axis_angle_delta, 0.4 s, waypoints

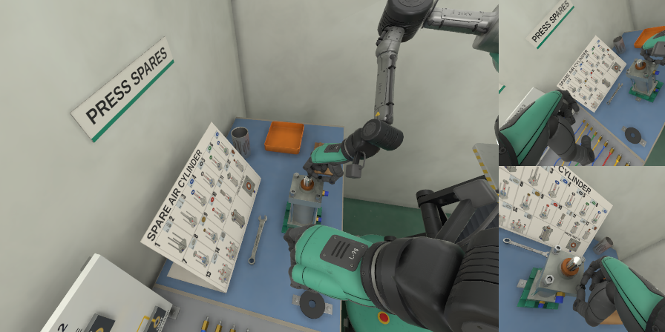R 442 5 184, -1 1 -100, 94 -33 -1, 1, tips 19 35 105, 19 60 108, 7 43 67, -10 40 59, -21 39 54. L 439 322 362, 1 0 -100, -91 42 -1, 32, tips 16 -15 108, 16 -79 108, 6 -43 74, -10 -40 66, -21 -39 59. Base. Camera 475 452 729, 25 -63 -74, -96 -26 -10

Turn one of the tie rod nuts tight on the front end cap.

right position: -0.3 0.1 0.0; rotation: -0.01 0.01 -1.00 42.9; gripper: 0.0; thumb: 0.0 0.7 -0.3; index: 0.2 -1.0 -0.5; middle: 0.0 0.0 -0.3; ring: 0.0 0.1 -0.2; little: 0.0 0.1 -0.2
left position: 0.0 0.0 0.0; thumb: 0.0 0.0 0.0; index: 0.0 0.0 0.0; middle: 0.0 0.0 0.0; ring: 0.0 0.0 0.0; little: 0.0 0.0 0.0
base: 0.0 0.0 0.0
